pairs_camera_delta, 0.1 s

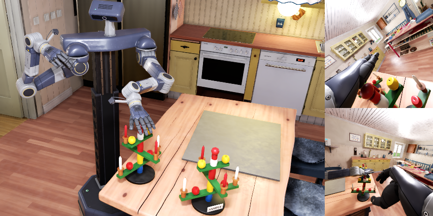R -441 -197 1614, 64 71 31, 42 2 -91, 46, tips 15 16 125, 23 77 126, 6 78 126, -10 40 66, -21 39 59. L -105 125 1500, 12 99 6, -30 -2 95, 29, tips 55 -104 74, 27 -144 97, 5 -153 102, -18 -145 97, -40 -123 85. Base. Camera 1063, 4 -89 -46

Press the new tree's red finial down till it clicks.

R: position x=+0 y=+0 z=+1 rotation rx=-0.1 ry=+0.0 rz=+0.1 grip=+1 thumb thumb_x=+0 thumb_y=+0 thumb_z=+0 middle middle_x=+0 middle_y=+0 middle_z=+0 ring ring_x=+0 ring_y=+1 ring_z=-1 little little_x=+0 little_y=+1 little_z=-1 | L: position x=-4 y=-41 z=-3 rotation rx=-0.1 ry=+0.0 rz=+0.0 grip=+1 thumb thumb_x=+0 thumb_y=+0 thumb_z=+0 index index_x=+0 index_y=+0 index_z=+0 middle middle_x=+0 middle_y=+0 middle_z=+0 ring ring_x=+0 ring_y=+0 ring_z=+0 little little_x=+0 little_y=+0 little_z=+0 | base forward=+0 left=+0 turn_left=+0.0
